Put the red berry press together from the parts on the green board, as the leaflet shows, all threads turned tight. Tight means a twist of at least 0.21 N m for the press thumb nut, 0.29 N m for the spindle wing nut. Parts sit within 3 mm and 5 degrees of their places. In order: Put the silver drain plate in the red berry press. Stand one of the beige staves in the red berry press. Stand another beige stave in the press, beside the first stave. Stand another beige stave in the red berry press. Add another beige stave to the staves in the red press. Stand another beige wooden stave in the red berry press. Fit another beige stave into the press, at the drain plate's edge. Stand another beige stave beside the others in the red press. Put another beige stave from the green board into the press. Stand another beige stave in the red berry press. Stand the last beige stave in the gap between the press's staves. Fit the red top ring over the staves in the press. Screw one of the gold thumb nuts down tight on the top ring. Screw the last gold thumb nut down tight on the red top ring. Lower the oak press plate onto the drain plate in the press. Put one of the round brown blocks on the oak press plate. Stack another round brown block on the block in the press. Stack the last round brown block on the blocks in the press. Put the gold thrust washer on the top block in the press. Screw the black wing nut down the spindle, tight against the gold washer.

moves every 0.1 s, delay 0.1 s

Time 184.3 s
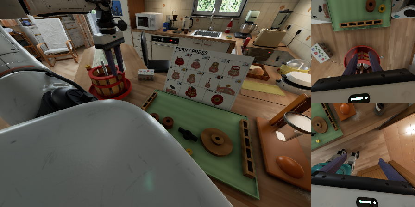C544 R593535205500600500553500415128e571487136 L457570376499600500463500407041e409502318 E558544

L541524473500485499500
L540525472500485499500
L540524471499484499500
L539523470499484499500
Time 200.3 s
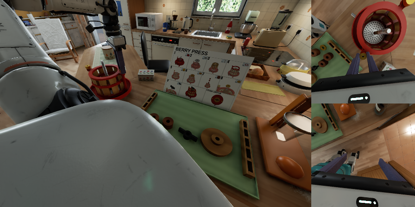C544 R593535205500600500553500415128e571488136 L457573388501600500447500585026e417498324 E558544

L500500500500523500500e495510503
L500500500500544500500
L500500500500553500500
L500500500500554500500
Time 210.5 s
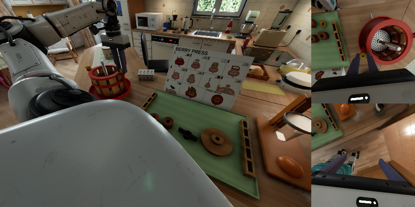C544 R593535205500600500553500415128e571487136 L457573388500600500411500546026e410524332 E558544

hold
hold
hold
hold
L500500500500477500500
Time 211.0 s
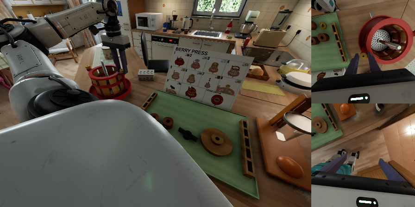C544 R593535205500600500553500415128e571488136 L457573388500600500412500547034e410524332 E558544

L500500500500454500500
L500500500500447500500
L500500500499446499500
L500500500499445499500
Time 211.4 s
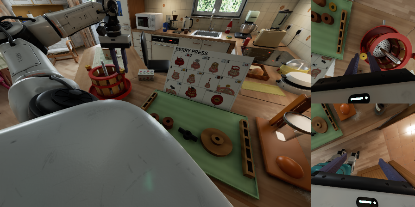C544 R593535205500600500553500415128e571488136 L457573388500600500400500496034e410523332 E558544

L500500500500446500500
L500500500500446500500e500498499
L500499500500446500500
L500500500500445500500
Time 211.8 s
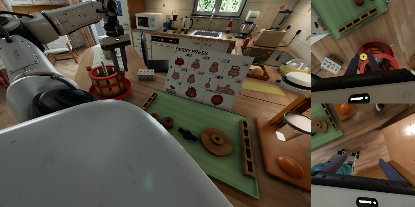C544 R593535205500600500553500415128e571488136 L457573388500600500435500424034e410521331 E558544

L500500500500445500500
L500500500500446500500
L500500500500446500500e500497499
L500500500500446500500
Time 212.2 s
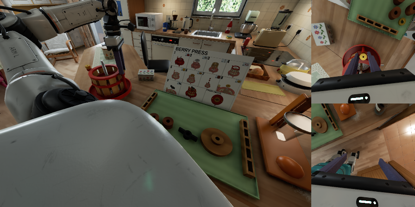C544 R593535205500600500553500415128e571487136 L457573388500600500512500401034e410518330 E558544

L500500500500446500500
L500500500500445500500
L500500500500445500500
L500500500500446500500
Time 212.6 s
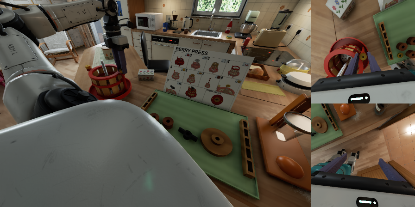C544 R593535205500600500553500415128e571487136 L457573388500600500581500442034e411516330 E558544

L500499500500446499500e501493498
L500499500500446500500
L500500500500446500500
L500501500500446500500
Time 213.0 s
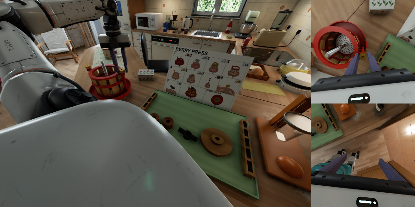C544 R593535205500600500553500415128e571488136 L457573388500600500598500520034e411512329 E558544

L500500500500445500500e502492497
L500500500500445500500
L500500500500446500500
L500500500499446500500
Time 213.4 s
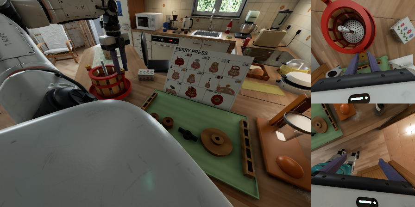C544 R593535205500600500553500415128e571488136 L457573388500600500552500585034e412508327 E558544

L500500500500446500500
L500500500500446500500e505488497
L500500500500449500500
L500500500500468500500
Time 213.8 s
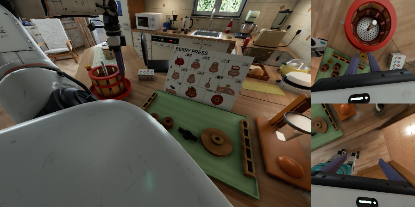C544 R593535205500600500553500415128e571487136 L457573388500600500473500596034e415502326 E558544

hold
hold
L500500500500500499481
hold
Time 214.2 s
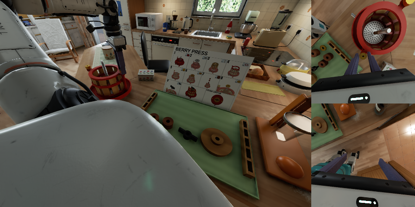C544 R593535205500600500553500415128e571488136 L457573388500600500447500585034e416500325 E558544

hold
hold
hold
hold
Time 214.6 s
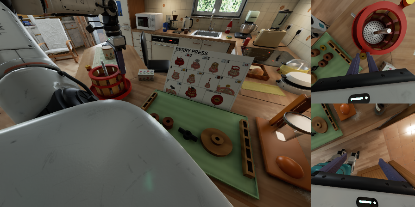C544 R593535205500600500553500415128e571488136 L457573388501600500447500585026e416500325 E558544

L500500500499504500500
L500500500500523500500
L500500500500543500500
L500500500500552500500
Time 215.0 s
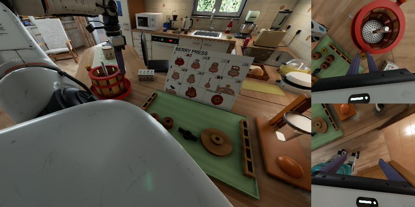C544 R593535205500600500553500415128e571488136 L457573388501600500460500592026e415501325 E558544

L500500500500554500500
L500500501501555500500e494516504
L500500501501555500500
L500500501501554500500
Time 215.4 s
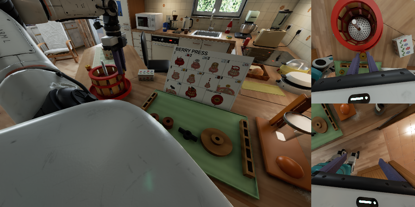C544 R593535205500600500553500415128e571488136 L457573388500600500539500592026e413507327 E558544

L500500501501554500500
L500500501501554499500
L500500502501555499500
L501500502501555499500
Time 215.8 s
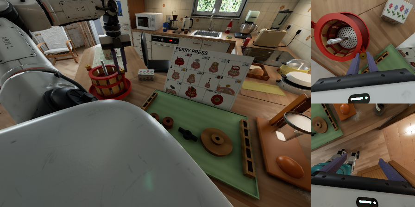C544 R593535205500600500553500415128e571487136 L457573388500600500594500535026e411511328 E558544

L501500502501554499500e497511503
L501500502501554499500
L501500502500554499500
L502500502500555499500
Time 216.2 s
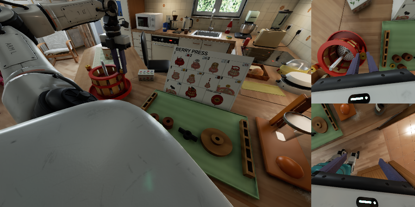C544 R593535205500600500553500415128e571488136 L457573388500600500589500455026e411516329 E558544

L502500502500555499500
L502500501500554499500
L502500501500554499500e499509502
L502500501500555499500
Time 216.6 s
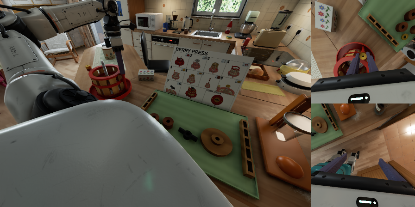C544 R593535205500600500553500415128e571488136 L456573388499600500527500404026e410518330 E558544

L502500501500555499500
L502500500500554499500
L502500500500554499500
L502500500500555499500
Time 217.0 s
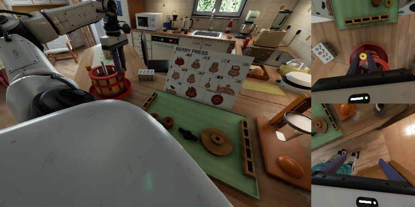C544 R593535205500600500553500415128e571487136 L456573388500600500448500414026e410520331 E558544

L502500500499555499500
L502500500499554499500e500506502
L502500500500554499500
L501500499500555500500
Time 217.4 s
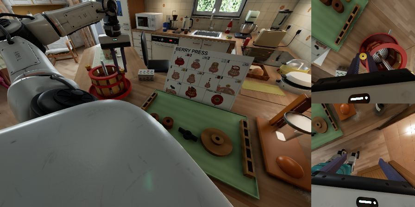C544 R593535205500600500553500415128e571487136 L457573388500600500402500480026e410522331 E558544

L501500499500551500510
L501500499500532499508e500506502
hold
hold
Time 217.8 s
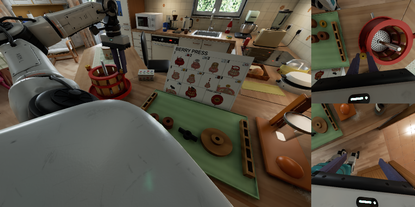C544 R593535205500600500553500415128e571488136 L457573388500600500411500546026e410524332 E558544

L500500500500500500500
hold
hold
hold
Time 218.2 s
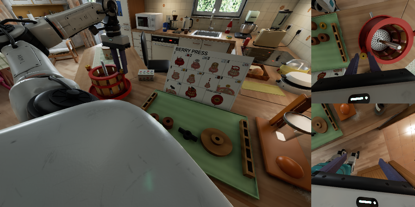C544 R593535205500600500553500415128e571488136 L457573388501600500412501548034e410525332 E558544

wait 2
L500500500500479500500
L500500500500457500500
L500500500500450500500
L500500500500450500500
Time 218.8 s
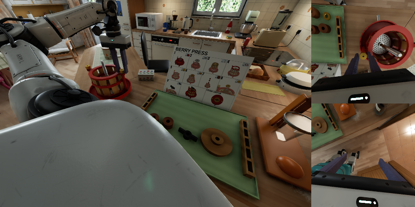C544 R593535205500600500553500415128e571488136 L457573388501600500402501518034e410524332 E558544

L500500500500450500500
L500500500500450500500
L500500500499449500500e500498499
L500499500499449500500
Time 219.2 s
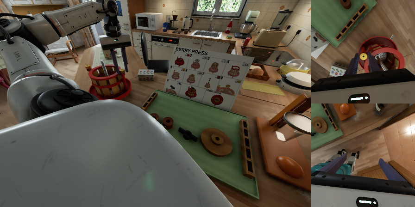C544 R593535205500600500553500415128e571488136 L457573388500600500416500446034e410521331 E558544

L500500500500450500500
L500500500500450500500
L500500500500450500500e499497498
L500500500500450500500
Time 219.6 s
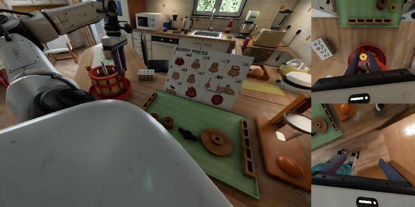C544 R593535205500600500553500415128e571488136 L457573388500600500477500403034e410520331 E558544

L500500500500450500500
L500500500500450500500
L500500500500450500500
L500500500500449500500e500496498
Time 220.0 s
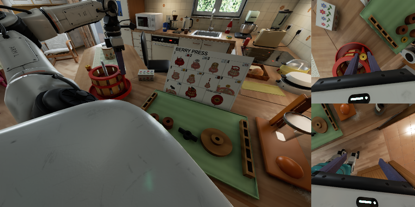C544 R593536205500600500553500415128e571488136 L457574388500600500550499414034e410518330 E558544

L500499500500449500500
L500500500500450500500
L500500500500450500500
L500500500500450500500
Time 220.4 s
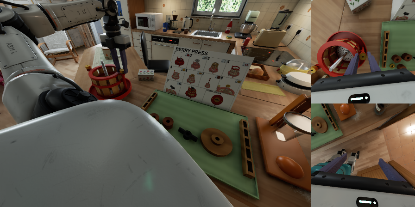C544 R593535205500600500553500415128e571488136 L457573388500600500596499473034e411515329 E558544

L500500500500450500500e501494498
L500500500500453500500
L500500500500471500500
L500500500500490500500
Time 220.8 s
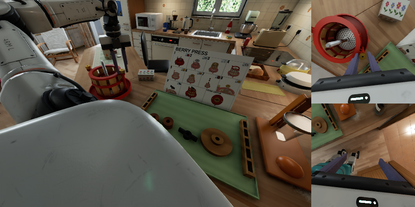C544 R593535205500600500553500415128e571488136 L457573388501600500589500545034e411512328 E558544

L500500500
L500500500500500500481
hold
hold
hold
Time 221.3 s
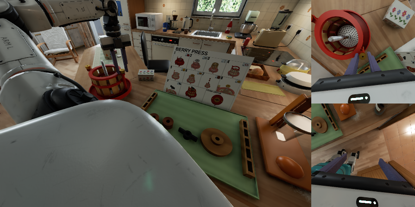C544 R593535205500600500553500415128e571488136 L457573388501600500585499553034e411511328 E558544

hold
hold
L501500501500504500500
L501500501500523500500
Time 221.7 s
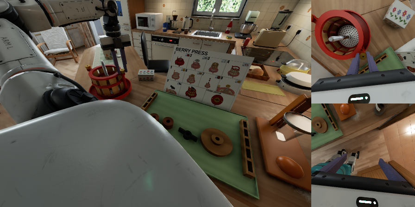C544 R593535205500600500553500415128e571488136 L457573388501600500585500552026e411511328 E558544

L501500501501543500500
L501500501501552500500
L501500501500553500500
L501500501500554500500e498511503
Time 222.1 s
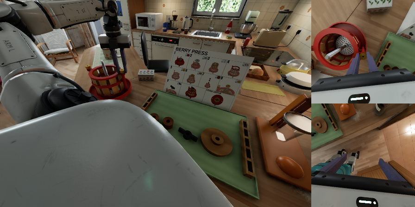C544 R593535205500600500553500415128e571488136 L457573388500600500600500493026e411513329 E558544

L501500501500554499500
L501500501500554499500
L501500501500554499500
L502500501500554499500
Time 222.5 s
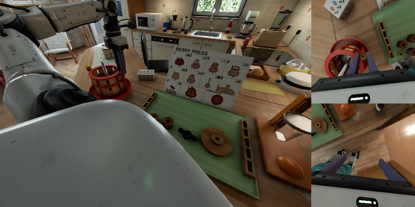C544 R593535205500600500553500415128e571488136 L456573388500600500564500423026e410517330 E558544

L502500501500554499500
L502500501500555499500e499509502
L502500501500555499500
L502500501500554499500
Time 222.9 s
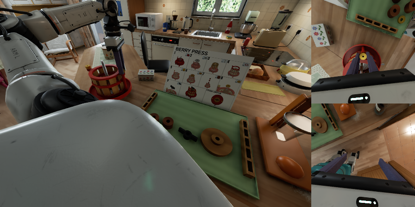C544 R593535205500600500553500415128e571487136 L457573388500600500488500401026e410519331 E558544

L502500501500554499500
L501500500500554499500
L501500500500552499500
L501500500500544499500e500508503
